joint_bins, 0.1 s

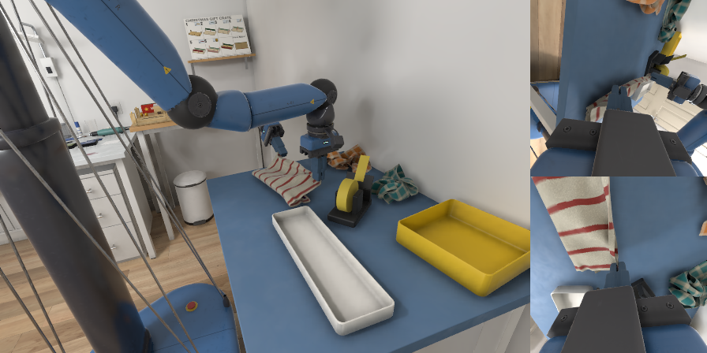R joints -17 25 65 4 -90 -86, 559 -49 66, -2 7 -100, 97 22 0, 2. L joints 19 15 62 54 -90 -11, 524 182 64, 16 -80 -58, 17 -56 81, 2. Torso joints 753. Base. Camera 275 -688 397, 18 89 -42, 97 -24 -10

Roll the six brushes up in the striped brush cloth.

127 130 122 126 132 129 0 128 130 121 128 130 133 1 128 128 128 128
